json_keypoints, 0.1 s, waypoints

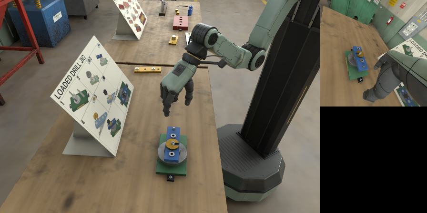R 658 97 122, 1 2 -100, 98 18 1, 55, tips 20 4 149, 19 104 150, 8 52 90, -14 48 80. Base. Camera 1001 608 649, -36 -67 -65, -88 47 0
{"arm": {"points": [657.1, 95.4, 241.5, 621.4, 90.5, 121.1, 695.2, 104.3, 122.0], "thumb": [19.5, 3.8, 148.8], "index": [19.5, 103.7, 150.1], "middle": [7.8, 52.4, 89.6], "ring": [-13.6, 48.4, 79.6]}, "base": [0.0, 0.0, 0.000]}

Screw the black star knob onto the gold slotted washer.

{"arm": {"points": [582.5, -4.0, 237.0, 552.0, -9.7, 116.9, 613.4, 4.2, 117.1], "thumb": [19.6, 14.8, 148.8], "index": [19.5, 97.0, 150.2], "middle": [7.8, 52.7, 88.9], "ring": [-13.6, 48.4, 78.6]}, "base": [0.3, 0.0, 0.000]}
